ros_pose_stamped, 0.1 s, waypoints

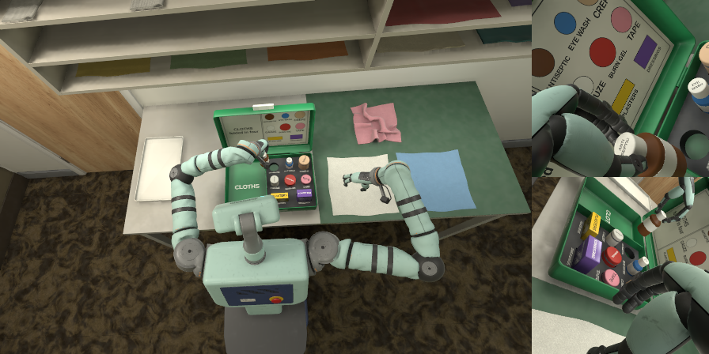R 368 -380 181, 0 0 -100, 46 89 0, 48, tips 13 9 104, 18 69 106, 3 70 105. L 538 -36 174, -1 1 -100, -91 42 1, 18, tips 14 -22 105, 18 -54 105, 3 -52 105. Base. Camera -11 -97 1209, 40 5 -92, -4 -100 -7
right_pose: {position: {x: 0.3677, y: -0.3800, z: 0.1813}, orientation: {x: -0.235, y: -0.972, z: 0.000, w: 0.001}}
right_gripper: {position: 0.0482}
right_thumb: {thumb_x: 0.0128, thumb_y: 0.0089, thumb_z: 0.1042}
right_index: {index_x: 0.0178, index_y: 0.0693, index_z: 0.1056}
right_middle: {middle_x: 0.0031, middle_y: 0.0701, middle_z: 0.1053}
left_pose: {position: {x: 0.5384, y: -0.0359, z: 0.1741}, orientation: {x: 0.537, y: -0.843, z: -0.005, w: 0.001}}
left_gripper: {position: 0.0180}
left_thumb: {thumb_x: 0.0139, thumb_y: -0.0224, thumb_z: 0.1045}
left_index: {index_x: 0.0178, index_y: -0.0535, index_z: 0.1054}
left_middle: {middle_x: 0.0034, middle_y: -0.0525, middle_z: 0.1049}
base: {forward: 0.0000, left: 0.0000, turn_left: 0.000}

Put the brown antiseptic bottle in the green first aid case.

right_pose: {position: {x: 0.3675, y: -0.3799, z: 0.1813}, orientation: {x: -0.237, y: -0.972, z: -0.001, w: 0.001}}
right_gripper: {position: 0.0484}
right_thumb: {thumb_x: 0.0129, thumb_y: 0.0087, thumb_z: 0.1042}
right_index: {index_x: 0.0178, index_y: 0.0694, index_z: 0.1056}
right_middle: {middle_x: 0.0031, middle_y: 0.0702, middle_z: 0.1054}
left_pose: {position: {x: 0.5468, y: -0.0661, z: 0.1683}, orientation: {x: 0.534, y: -0.845, z: 0.001, w: 0.000}}
left_gripper: {position: 0.0035}
left_thumb: {thumb_x: 0.0155, thumb_y: -0.0356, thumb_z: 0.1012}
left_index: {index_x: 0.0171, index_y: -0.0446, index_z: 0.1023}
left_middle: {middle_x: 0.0040, middle_y: -0.0501, middle_z: 0.1036}
base: {forward: 0.0004, left: -0.0008, turn_left: 0.000}
